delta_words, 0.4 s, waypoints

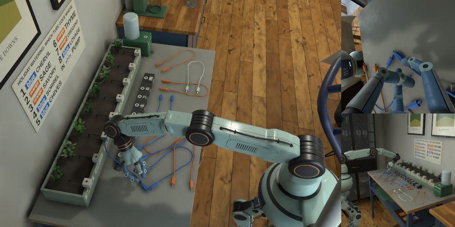R -119 1204 641, 36 81 -46, -50 59 64, 25, tips 0 26 109, 15 9 146, -15 9 147. Base. Camera 2072, 0 77 64, 100 -1 0

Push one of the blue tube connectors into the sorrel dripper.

R right 16 down 23 near 26 cw 1 close 1t500500500i500500500m500500500
